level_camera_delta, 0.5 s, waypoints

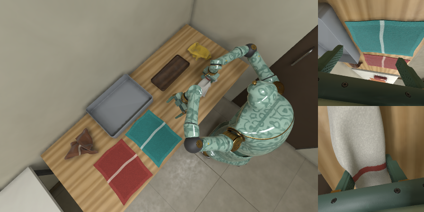R 354 1109 602, 0 100 1, -73 0 69, 55. L 67 984 322, -56 80 -23, 46 6 -89, 110. Base. Camera 1180, -2 94 33, 100 2 0

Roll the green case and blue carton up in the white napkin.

R495501441500500500498 L500500500500500500501 B500500500
